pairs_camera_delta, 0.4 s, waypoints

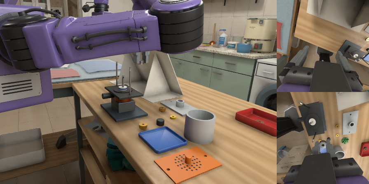R 8 -113 716, -2 95 31, 88 -13 46, 24. L -172 -249 977, -3 95 31, 68 24 -69, 94. Base. Camera 328, 2 -95 -31

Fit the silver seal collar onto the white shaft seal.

R: position x=-64 y=-25 z=+35 rotation rx=+0.0 ry=-0.1 rz=+0.2 grip=-10 | L: position x=+0 y=+0 z=+1 rotation rx=+0.0 ry=+0.0 rz=-0.1 | base forward=+0 left=+0 turn_left=+0.0
